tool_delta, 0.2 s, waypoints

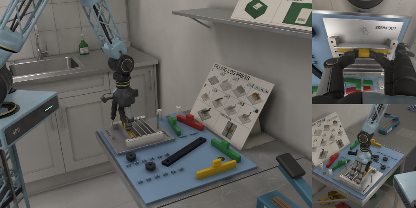R -160 604 1283, -1 100 3, -41 -3 91, 26, tips 0 -26 175, 30 101 174, 0 23 178, -30 96 176. Camera 1489, -2 37 93, 100 4 0

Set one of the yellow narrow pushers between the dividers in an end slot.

R500500502500500500485t500517494i500506496m500474490r500500500
